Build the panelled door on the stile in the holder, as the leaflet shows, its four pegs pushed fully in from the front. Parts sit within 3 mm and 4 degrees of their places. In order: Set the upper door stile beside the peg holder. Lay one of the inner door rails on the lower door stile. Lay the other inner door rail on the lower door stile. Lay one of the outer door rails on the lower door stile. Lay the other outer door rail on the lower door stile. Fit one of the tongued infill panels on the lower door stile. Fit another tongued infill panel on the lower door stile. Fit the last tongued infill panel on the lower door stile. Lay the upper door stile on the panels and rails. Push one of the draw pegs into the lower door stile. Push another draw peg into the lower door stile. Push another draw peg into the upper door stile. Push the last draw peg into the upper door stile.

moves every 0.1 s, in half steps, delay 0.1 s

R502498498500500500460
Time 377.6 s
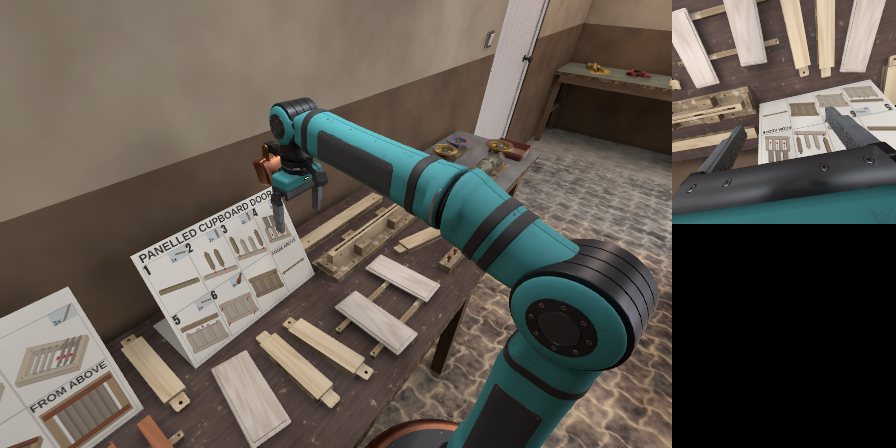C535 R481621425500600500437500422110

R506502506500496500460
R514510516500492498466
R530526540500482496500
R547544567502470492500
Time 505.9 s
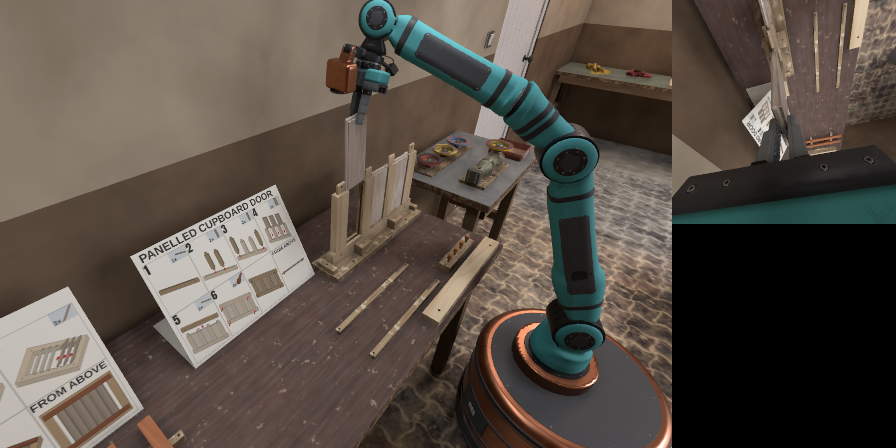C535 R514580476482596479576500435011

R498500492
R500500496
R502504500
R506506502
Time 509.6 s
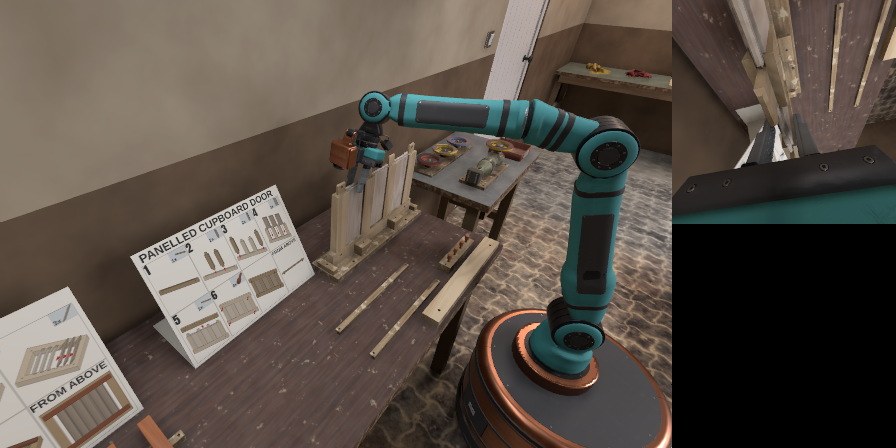C535 R516631478478594474576500435026

hold
hold
R506482504
R510464510
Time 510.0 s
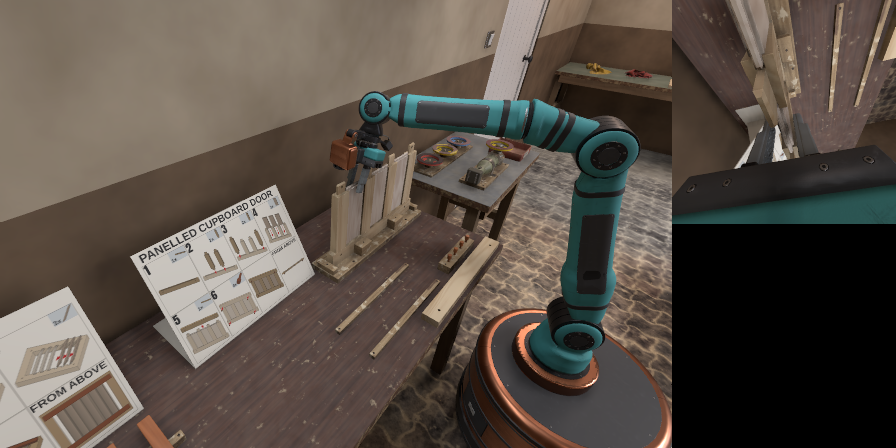C535 R516631478478594474576500435026

R518432516
R530408518500500500532
R546400503502500500500
R564408483
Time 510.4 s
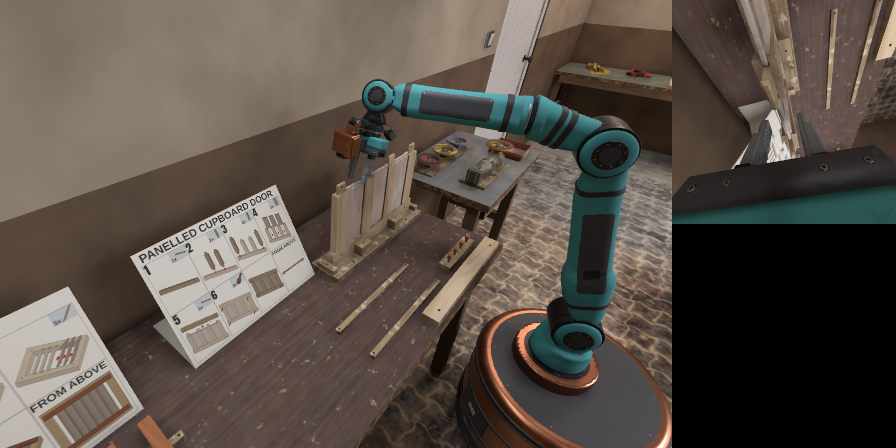C535 R519622480478594474576500435047

R588446461504500498500
R613488447506500496500
R635532444508502492500
R649560442508502488500
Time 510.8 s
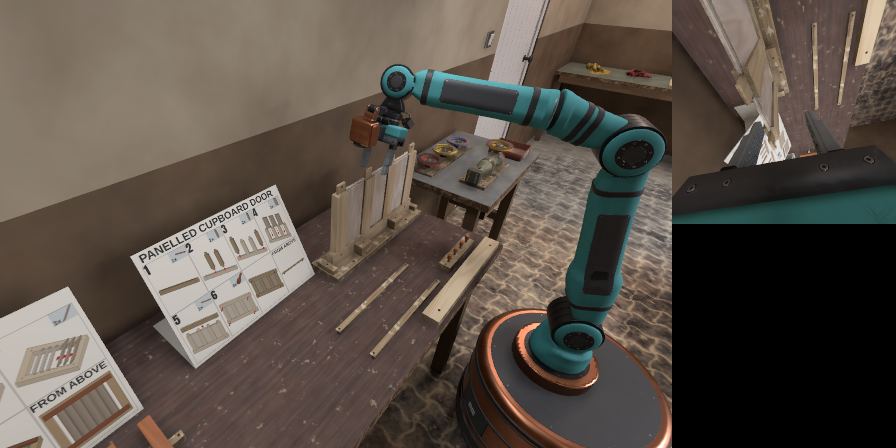C535 R531614475479595476576501435058

R655578444510504486500
R655588446510502486500
R655592448510502486500
R655594450512500486500
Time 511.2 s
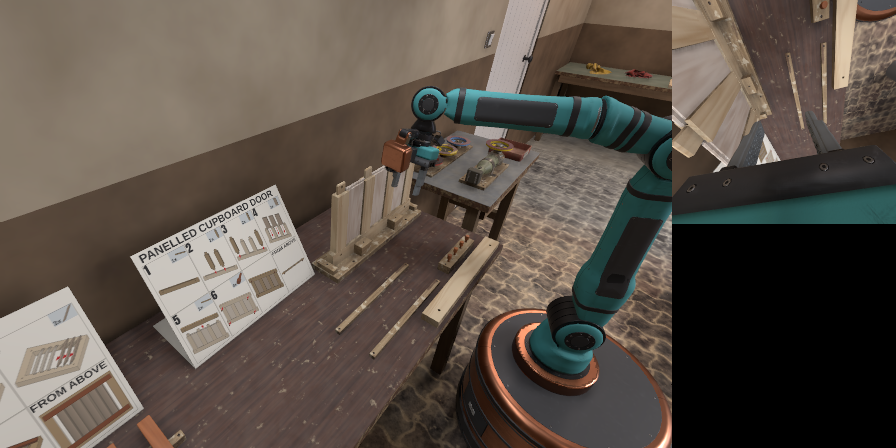C535 R554626466484597481575499434058

R653596450512500488500
R653598452512500488500
R651602454512498490500
R649606456514496490500
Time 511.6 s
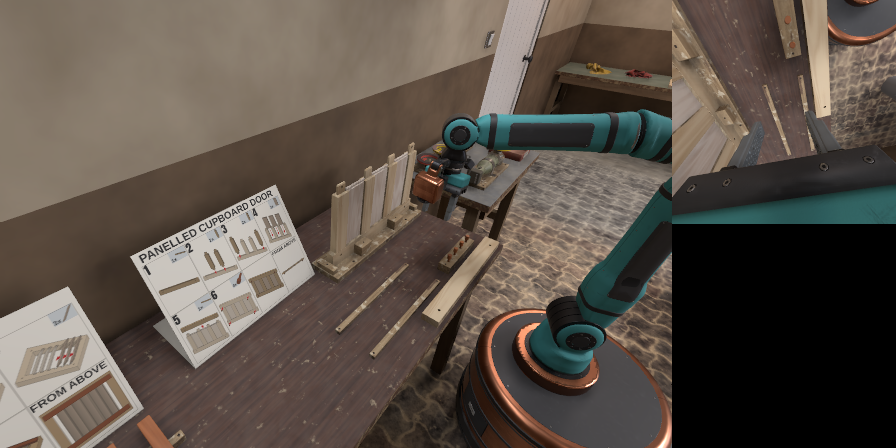C535 R576641459491599487575499433058

R640610462514496490500
R630614470514496488500
R604622483514498488500
R576628497514498490500
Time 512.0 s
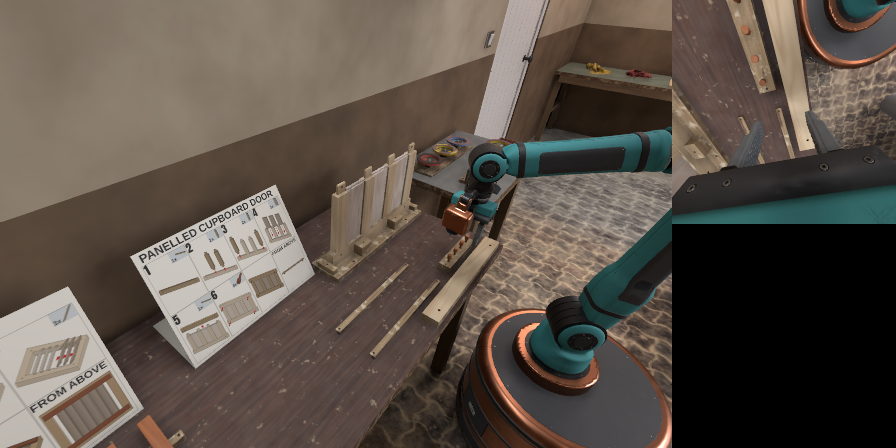C535 R599660453497600495576500435058

R548626505
R528614506
R514590504502500498500
R506562502
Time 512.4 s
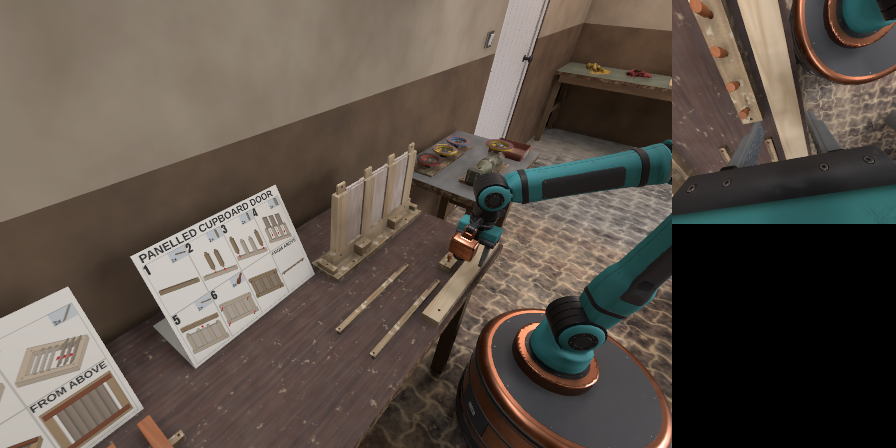C535 R605676454499600500576500435058

R504536500
hold
hold
hold
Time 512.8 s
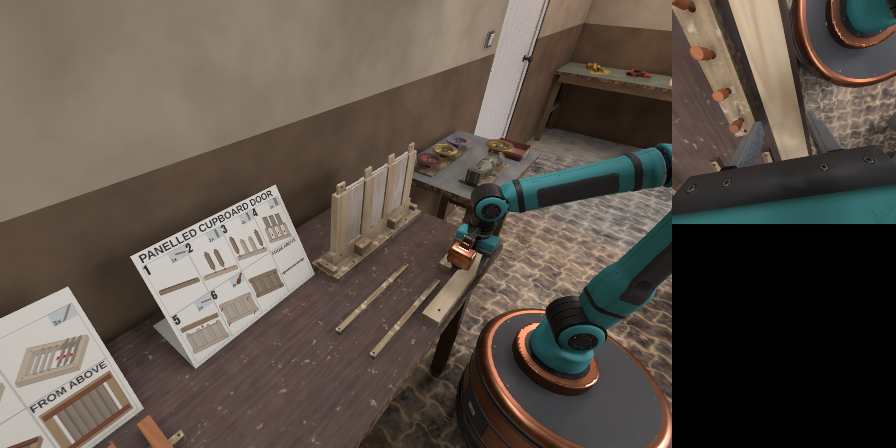C535 R605683454500600500576500435058

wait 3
R498498498
hold
R498500498
hold
hold
